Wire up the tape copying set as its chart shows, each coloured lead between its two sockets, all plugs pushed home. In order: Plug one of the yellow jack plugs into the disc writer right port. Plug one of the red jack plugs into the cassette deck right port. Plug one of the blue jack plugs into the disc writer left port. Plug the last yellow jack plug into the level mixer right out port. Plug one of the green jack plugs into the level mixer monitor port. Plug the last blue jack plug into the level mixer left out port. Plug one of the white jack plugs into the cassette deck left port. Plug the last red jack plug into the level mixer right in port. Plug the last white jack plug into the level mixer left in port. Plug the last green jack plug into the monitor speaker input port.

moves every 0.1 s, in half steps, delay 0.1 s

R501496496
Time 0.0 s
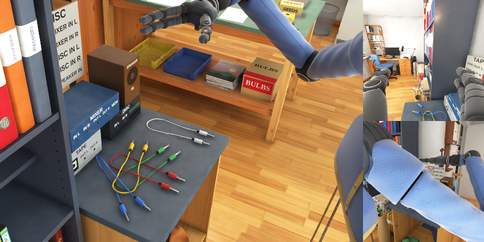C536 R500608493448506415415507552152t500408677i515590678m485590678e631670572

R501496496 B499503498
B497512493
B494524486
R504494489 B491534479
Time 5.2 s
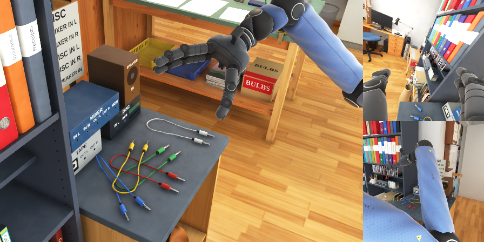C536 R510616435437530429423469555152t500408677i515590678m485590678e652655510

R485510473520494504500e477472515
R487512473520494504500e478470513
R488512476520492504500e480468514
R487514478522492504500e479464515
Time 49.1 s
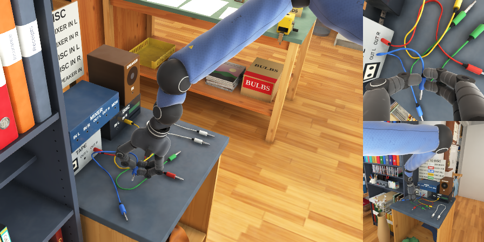C536 R475707465466593514592536484003t500485658i515508659m485512660e584578510

R497494546484556509500e521520512
R499496547485556511500e523524513
R499494547485556511500e521524512
R497492546486556509500e516516508
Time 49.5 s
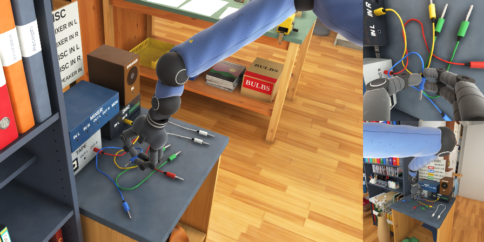C536 R475707476467593517573537442003t500485658i515508659m485512660e589582512

R497496546487556506500
R496498543488556504500
R497496542487554501500
R497496542486554499500
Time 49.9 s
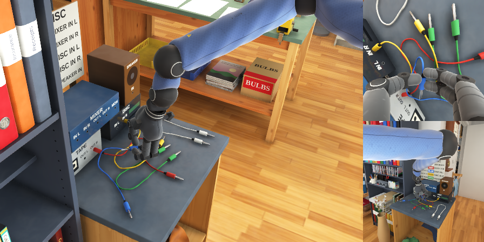C536 R474707487471594520539531413003t500485658i515508659m485512660e590585513

R497496542486554497500
R495496539488554493500
R494494536488552491500e460506480
R496496533490550487500t500516490i500486492m500485492e454504475
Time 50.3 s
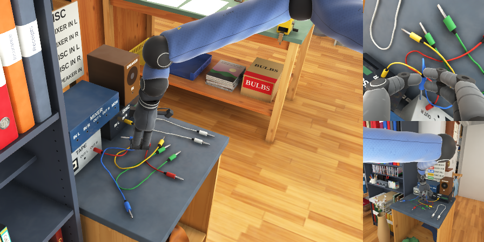C536 R473707496481596519506520402003t500485658i515508659m485512660e587587512

R496496533489548485500t500514492i500488494m500487493e448510473
R495500530489542485500t500512493i500490495m500489494e445506470
R496504526491536486500t500510495i500491496m500490496e443492465
R492516520494524489500e445490465
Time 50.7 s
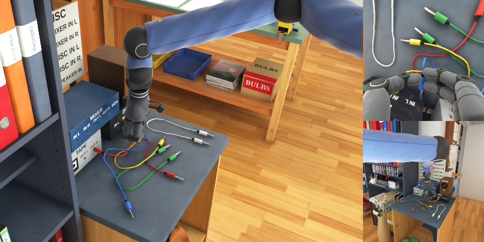C536 R472707504499599512468511406003t500484658i515508660m485512660e574586504

R486526514498512495500t500508496i500494497m500493496e455500472
R484520509t500506498i500495498m500494497e465506475
R487506506t500504498i500497498m500496497
R492500503m500496498
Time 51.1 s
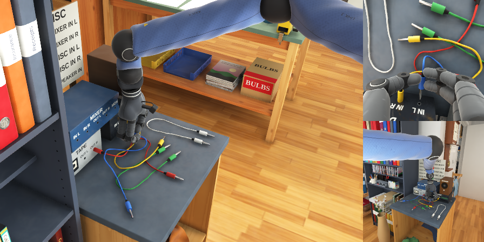C536 R469713507504599509461510409004t500484659i515508661m485512661e567586500

hold
hold
hold
hold
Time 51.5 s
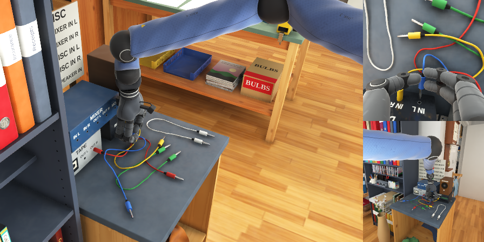C536 R469713508503599510461510409004t500483659i515509660m485512661e567586500

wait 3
R499496497498500499500
R496494499497500497500
R494492500498500495500
R492492499498498495500
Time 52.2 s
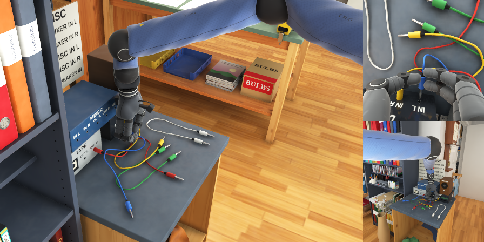C536 R468712508506600508461509408004t500483659i515509660m485512661e565586498

R493494502500498496500
R492496503
R490496503
R491494501
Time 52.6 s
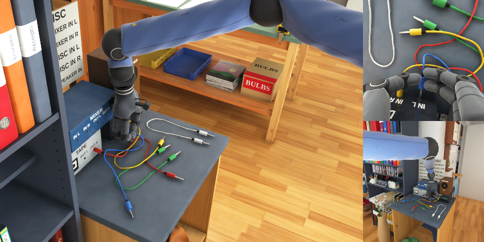C536 R466712509508599507462510408004t500483659i515509660m485512661e561587495

R491496501
R493496502501500503500
R492496503502500505500
R492496503504500506500
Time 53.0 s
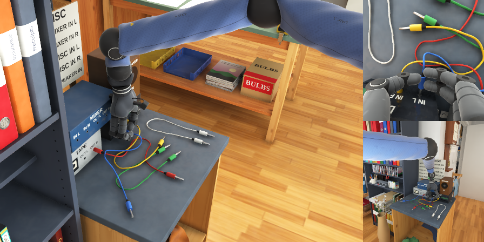C536 R464712510506600508462510408004t500483659i515509660m485512661e561587495

R490498503504500506500
R489496502504500506500
R489498502502500505500
R490496503502500505500t500506497i500495498m500495497
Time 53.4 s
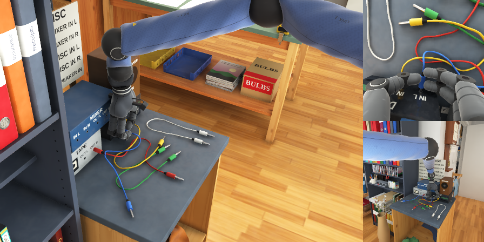C536 R462712511502599510461510408004t500483659i515509661m485511661e562587496

R489496502504500506500
R489498502502500505500
Rt500508496i500494497m500494497
hold
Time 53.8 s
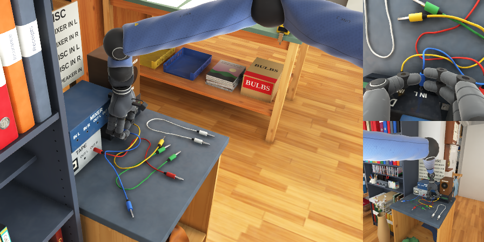C536 R461712512500599512461511409004t500483659i515509661m485511661e563587496

Ri500493496m500493496
Rt500509495i500492496
R496496499t500505497i500496498m500496498
R501496496t500501500i500500501m500500501
R504498495t500498500i500502500m500502500
Rt500497500i500503500m500503500
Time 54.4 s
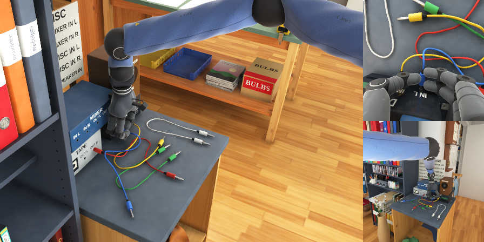C536 R461712512499599512461510409005t500482660i515509661m485512661e564587497

Rt500496500i500505500m500505500
Rt500494500i500509500m500507500
hold
Rt500499499m500503499
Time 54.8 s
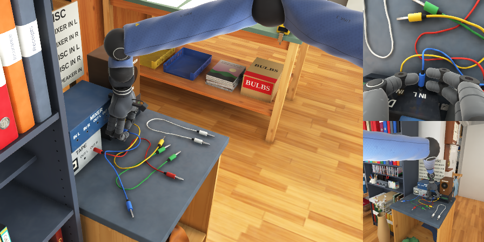C536 R461712512499599512461510409019t500477659i515517661m485518661e564587497

Rt500503499i500502499
hold
hold
R509496495501502503500
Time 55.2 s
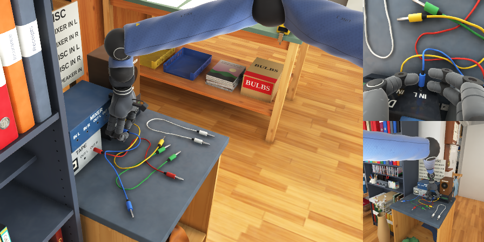C536 R461712512499599512461510409017t500479658i515519660m485519660e564587497

R514498492502506505500
R516498491502506505500
R514498491502506505500
R509496493
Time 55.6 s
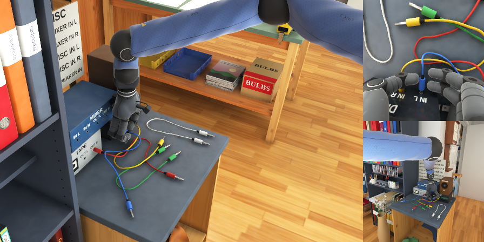C536 R464713511496599514456510411017t500479658i515519660m485519660e569587501

hold
hold
Rt500504500i500496500m500496500
Rt500505500i500495500m500495500
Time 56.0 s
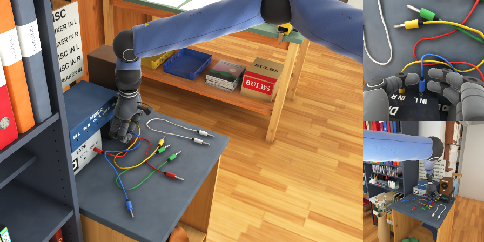C536 R464712510496599514456510411016t500480658i515519660m485518660e570587501

Rm500495500
Rt500504500i500495500m500495500
Ri500495500m500495500
Rt500498500i500495500m500499500
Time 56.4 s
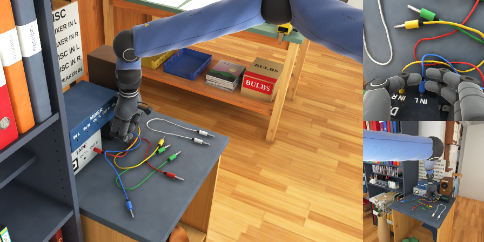C536 R464712510496599513456510411005t500485659i515512660m485513661e570587501

Ri500495500
Rt500501499i500501500m500499499
Rt500508496i500497497m500494497
Rt500512493i500494495m500491495
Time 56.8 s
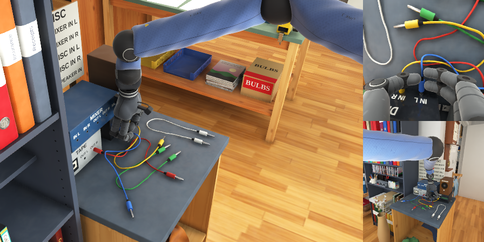C536 R464712510496599513456510411004t500484659i515509659m485512660e570587501

Rt500509495i500495497m500492496
Rt500509495
Ri500497499
Rt500510494i500496498m500491496
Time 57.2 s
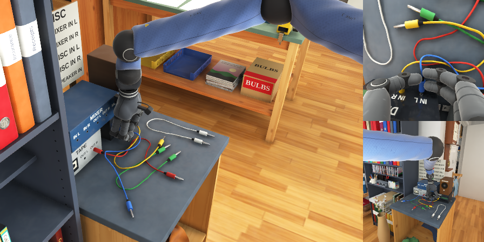C536 R464712510496599514456510411002t500485659i515507658m485512660e570587501

Rt500512493i500495498m500489496
Rt500514491i500493496m500488494
Rt500516490i500492496m500486493
Rt500518488i500490495m500484492
Rt500519487i500489494m500482491
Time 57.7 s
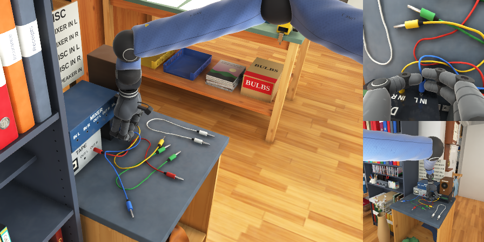C536 R464712510496599514456510411000t500486659i515505658m485512660e570587501

Rt500520486
Rm500481491
hold
R498496499
R493496502
R488494504
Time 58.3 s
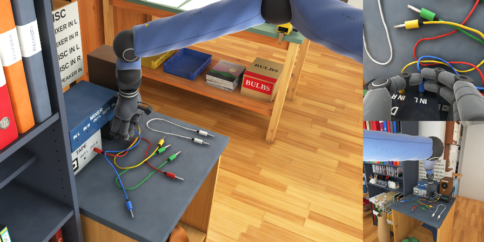C536 R464712510496599513456510411000t500487660i515504658m485512660e569587501

R485492505
R484494507i500489493
R483494506
R483494506
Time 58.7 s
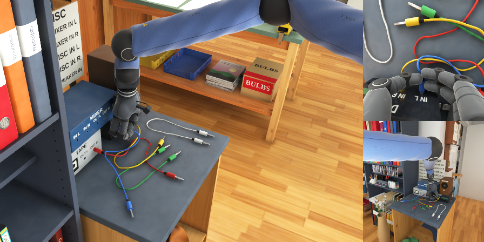C536 R463712511496599513456510411000t500487660i515504658m485512661e568588500

R485492505
R490492503
hold
hold
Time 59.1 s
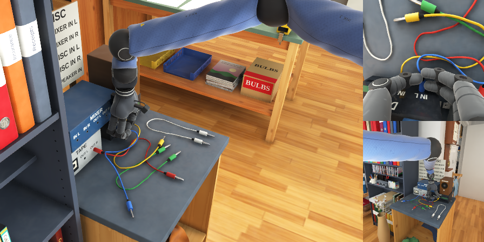C536 R461712512496599513456510411000t500487660i515504658m485512661e567588499

hold
hold
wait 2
R496494499t500518487i500491494m500483491
R501496496t500508493i500501498m500492495
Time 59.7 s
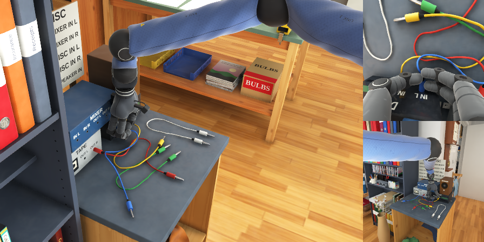C536 R461712512496599513456510411000t500487660i515504658m485512661e567588499

R504496495t500497498i500511501m500503498
R507494494499502502500t500492500i500515502m500507500
R520476486502506507500t500492500i500514503m500508501
R536460480506512511500t500497499i500505501m500504501
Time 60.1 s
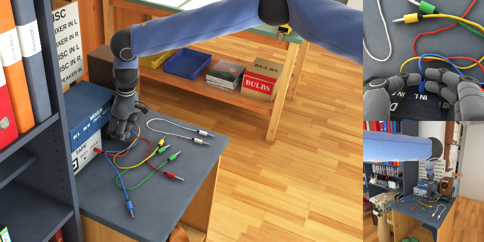C536 R463711510493599514454510412014t500480659i515517660m485517660e571587502

R543462483506530511500t500497499i500504500m500504500
R539476487501548509500
R535490492498558506500m500502500
R533496493497558503500
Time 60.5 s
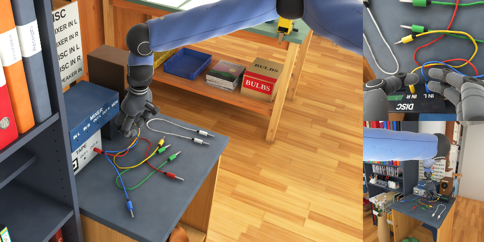C536 R471705508491598519432507427020t500478658i515520660m485520660e580585508

R533498493496558500500e503510503
R534498494494558500500
R534498494492556499500
R534500494491556496500
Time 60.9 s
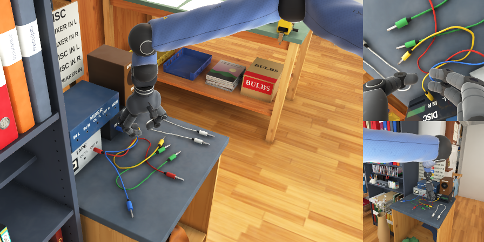C536 R478706507498599517407504465021t500477658i515521660m485521660e582588509

R532502495491554494500
R530504495490552492500
R527506496489548489500
R523506496488544487500e455426474
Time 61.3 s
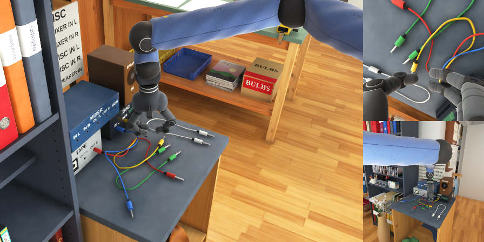C536 R486707507509599506401508509021t500477658i515521660m485521660e583593509

R520508497490538487500e443400465
R519504501490534487500e452436468
R513510501494518493500e474496483
R508518501497508497500e484512492
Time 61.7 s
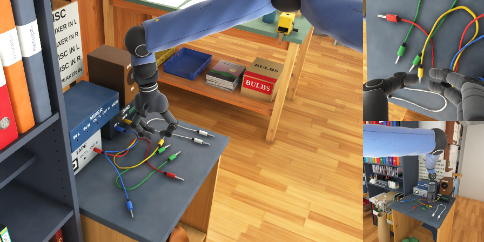C536 R489710506517599497406517529021t500477658i515521660m485521660e575579505

R504512500e488508493
hold
hold
hold
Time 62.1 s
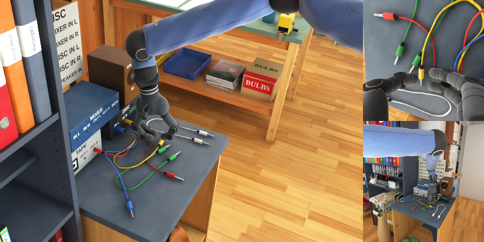C536 R490712506518598496407518531021t500477658i515521660m485521660e574580504

hold
hold
R506512496493500502500
R509524493487502506500
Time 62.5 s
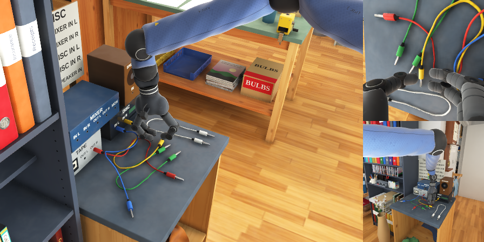C536 R490714506517598494407518531021t500477658i515521660m485521660e575581505

R506524490490502505500
R502518484
R498508484
hold
